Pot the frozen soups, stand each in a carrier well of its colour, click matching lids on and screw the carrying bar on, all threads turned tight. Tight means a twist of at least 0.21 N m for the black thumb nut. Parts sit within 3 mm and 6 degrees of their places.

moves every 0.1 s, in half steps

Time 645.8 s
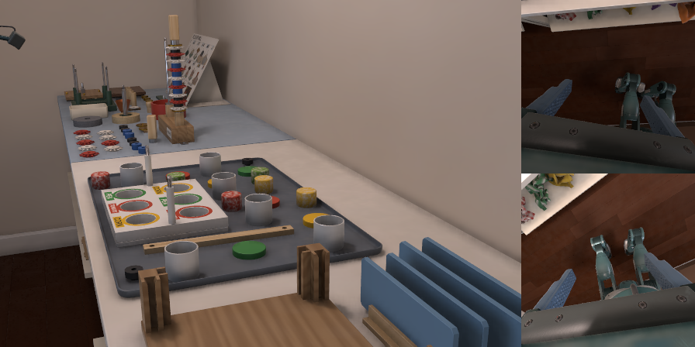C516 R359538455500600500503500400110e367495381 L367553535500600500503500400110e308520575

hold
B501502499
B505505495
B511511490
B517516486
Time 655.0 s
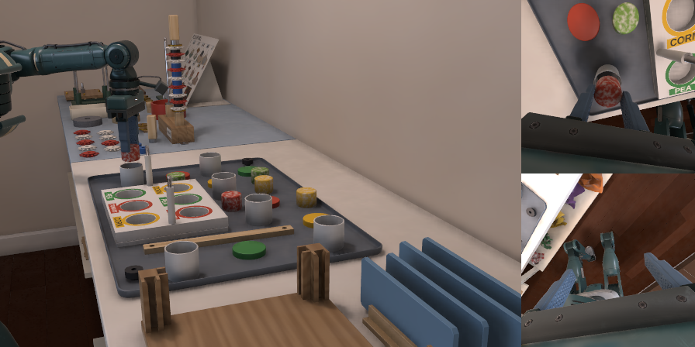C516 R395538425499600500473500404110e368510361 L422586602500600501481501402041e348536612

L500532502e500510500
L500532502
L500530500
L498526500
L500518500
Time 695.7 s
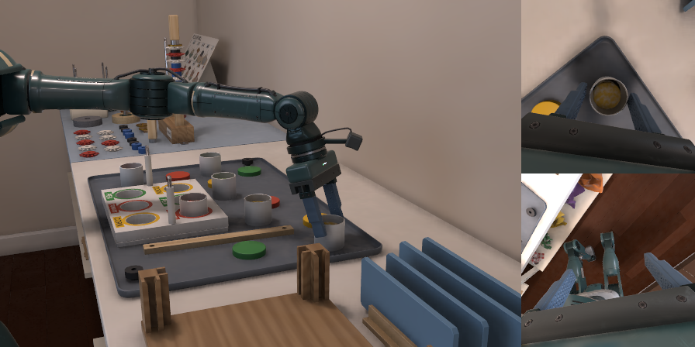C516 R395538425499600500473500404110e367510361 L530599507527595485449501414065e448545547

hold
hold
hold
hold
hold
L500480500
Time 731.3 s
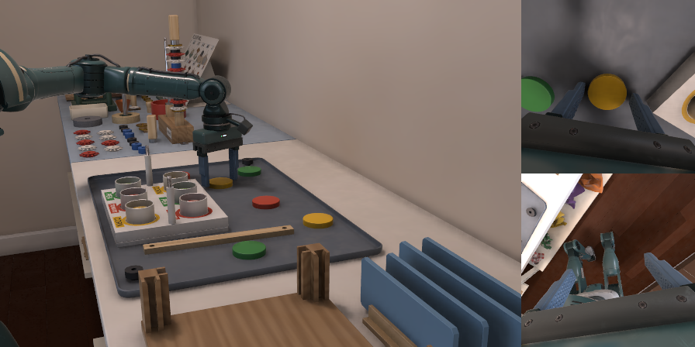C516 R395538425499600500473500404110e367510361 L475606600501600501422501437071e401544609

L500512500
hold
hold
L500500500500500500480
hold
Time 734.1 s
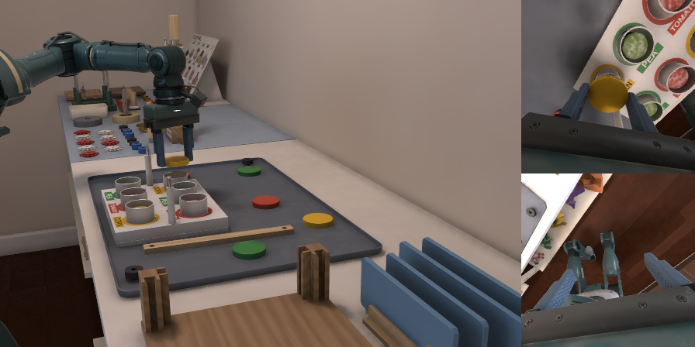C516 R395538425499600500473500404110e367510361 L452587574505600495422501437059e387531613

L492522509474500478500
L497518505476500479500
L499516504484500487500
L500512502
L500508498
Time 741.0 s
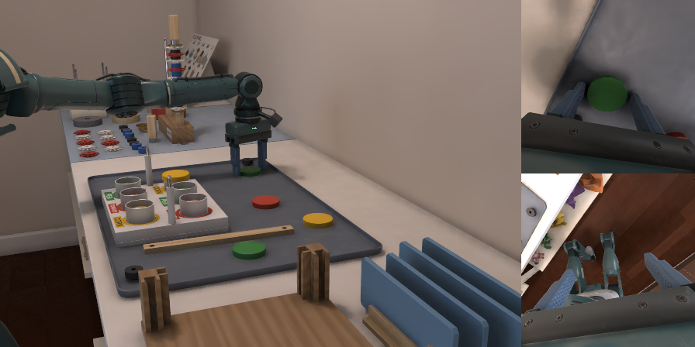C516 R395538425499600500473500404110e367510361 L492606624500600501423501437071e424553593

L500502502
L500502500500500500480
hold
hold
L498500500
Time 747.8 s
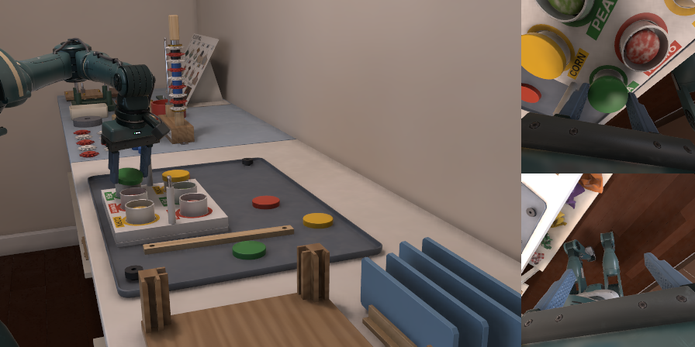C516 R395538425499600500473500404110e367510361 L429592564484597520422501437059e392535612

L498504502
L495502505
L492500509
L494502507491500492500
L499506504482500486500
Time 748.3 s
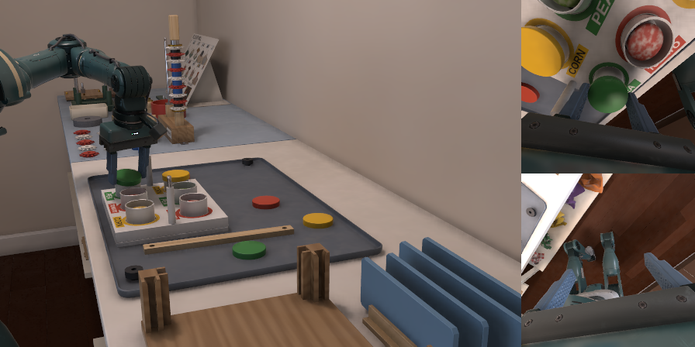C516 R395538425499600500473500404110e367510361 L427592565487597518422501437059e388531613

L500504502481500484500
L500504502482500486500
L502506500484500489500
L502506500488500489500
L502506498493500492500
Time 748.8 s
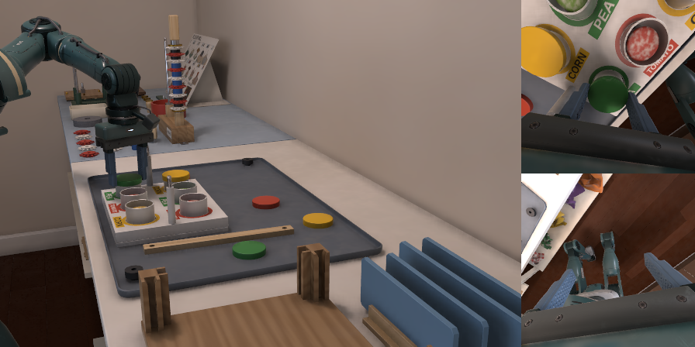C516 R395538425499600500473500404110e367510361 L428594565499600502422501437059e374521613

L503506496
hold
hold
L500504500498500500510
L500504500498500500507
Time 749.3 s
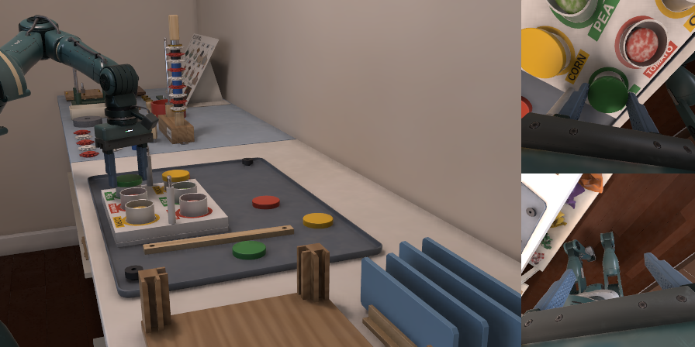C516 R395538425499600500473500404110e367510361 L428594565501600500422501437064e374521613

L502502500500500500500
hold
L500498500
L498482500
L498466500
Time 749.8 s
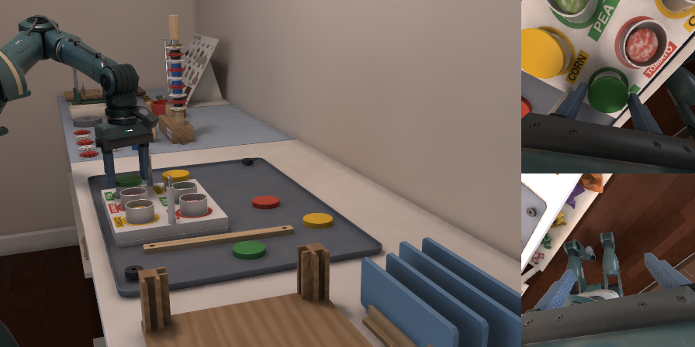C516 R395538425499600500473499404110e367510361 L428593565501600500422501437066e373521613

L498474500
hold
hold
L500500500502500500476
hold
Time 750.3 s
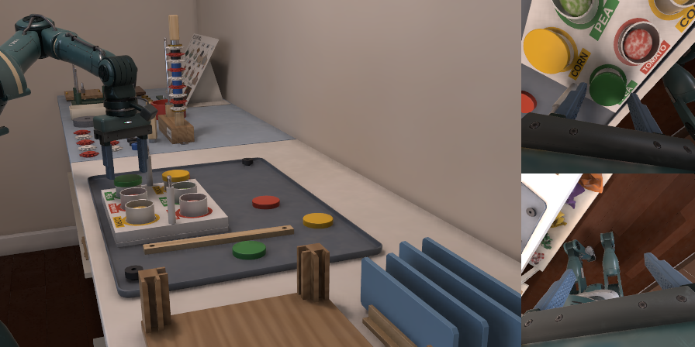C516 R395538425499600500473500404110e367510361 L427590565501600501422501437065e373520613

hold
hold
hold
hold
L500502500
L500510500
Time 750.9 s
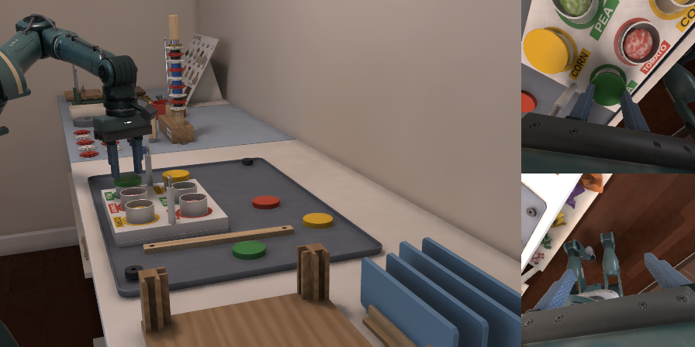C516 R395538425499600500473500404110e367510361 L427590565501600501422501437042e373520613

L500518500
L500524500
L500528500
L500530502
hold
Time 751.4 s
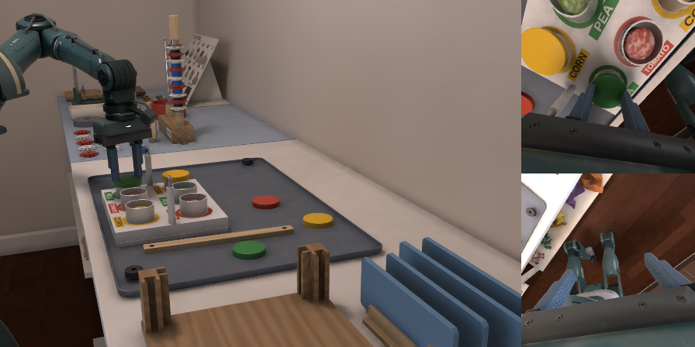C516 R395538425500600500473500404110e367510361 L427592565501600502422502437042e373520613

hold
hold
L502514500
L502502500
L502492500
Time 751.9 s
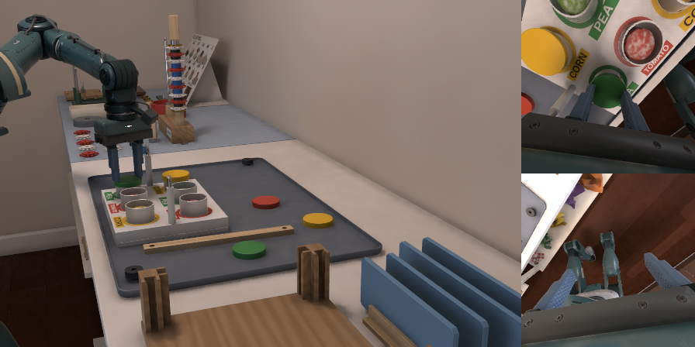C516 R395538425499600500473499404110e367510361 L428592565500600501422501437042e374521613

L500482500
L500468500
L501458504498500500529e488504500
L507440516e482504500
L512426529e482496498
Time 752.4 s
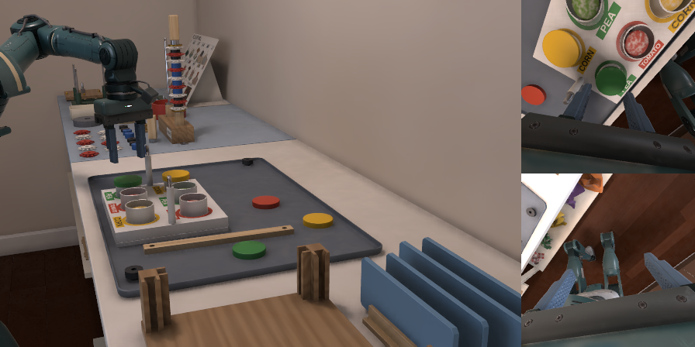C516 R395538425499600500473500404110e367510361 L428580567501600501422501437057e370521613

L523436556
L532460580
L539488598
L543508607
L545518609
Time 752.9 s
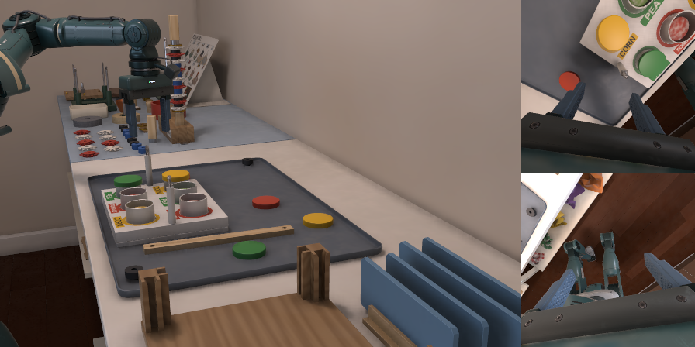C516 R395538425499600500473500404110e367510361 L438573591500600500423500437071e366519612

L545526609
L540544600
L537562589
L524580562
L515588538
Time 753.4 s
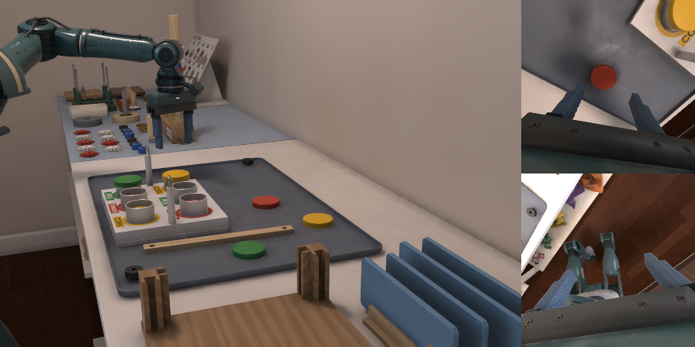C516 R395538425499600500473500404110e367510361 L447588614500600500423500437071e373522613

L508574518
L503548505502500498500
L500522500
hold
hold
hold
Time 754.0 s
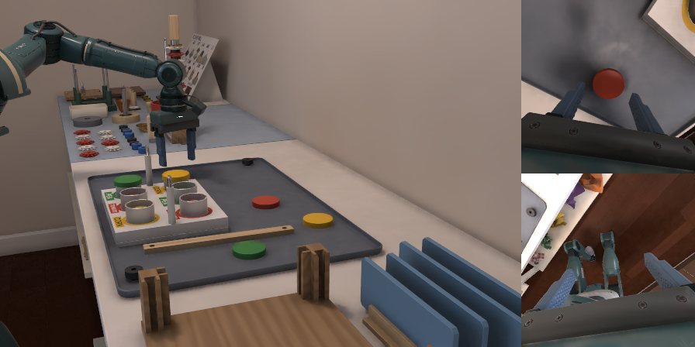C516 R395538425499600500473500404110e367510361 L447597615501600501422501437071e375524613

L498510500
L498522500
L500534500
L500540500
L498534500
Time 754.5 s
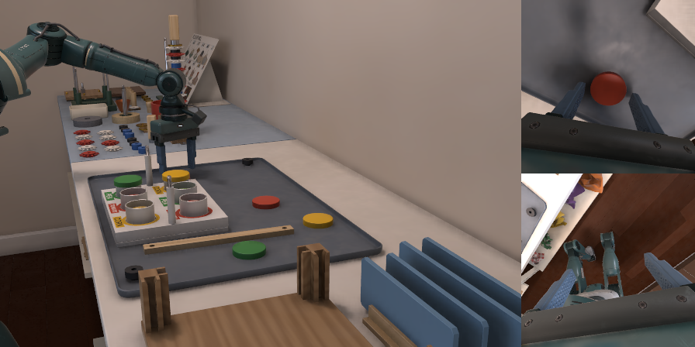C516 R395538425499600500473500404110e367510361 L447604615500600500422501437071e377525614

L498524500
L500512500
L500504500
hold
L500500500502500500480
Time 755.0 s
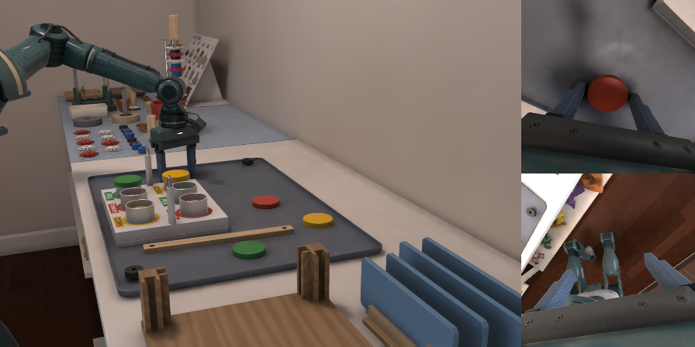C516 R395538425499600500473500404110e367510361 L447607615501600501422501437071e378525614

hold
hold
hold
hold
hold
L500480498
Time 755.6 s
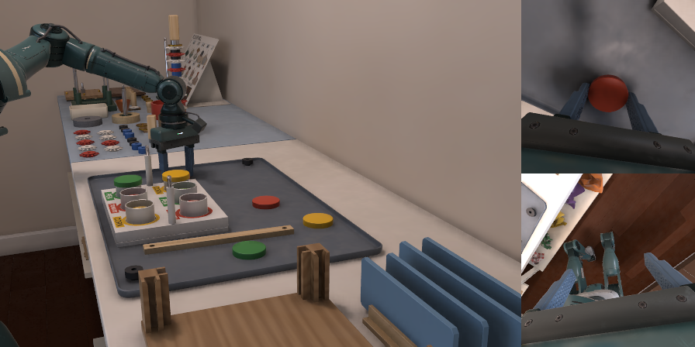C516 R395538425499600500473499404110e367510361 L447607615500600501422501437059e378525614

L501458494e485500501
L506434479
L514422460
L521434431498500502500
L524456403
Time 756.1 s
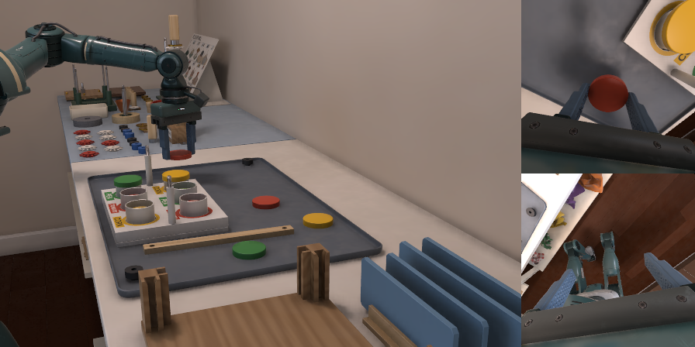C516 R395538425499600500473499404110e368510361 L451590603500600501423501437059e377525614

L514472384
L497480379
L478484379
L465486382
L455488384
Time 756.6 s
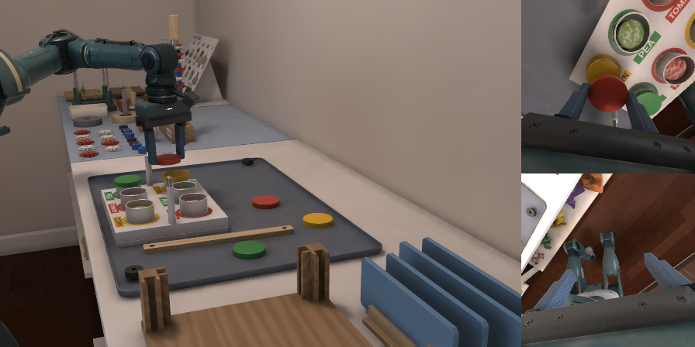C516 R395538425499600500473499404110e368510361 L447585571501600502423502437059e385530613

L448490389
L447494393
L452498404
L466506430
L478512457
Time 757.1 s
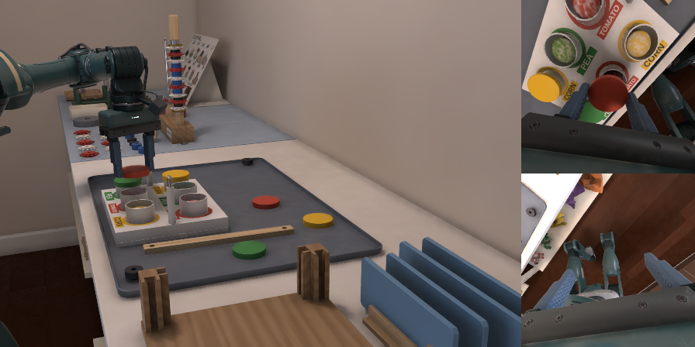C516 R395538425499600500473499404110e368510361 L435584547501600501422502437059e397538611

L490510481
hold
hold
hold
L504512499510502510500
L506522499522502521500
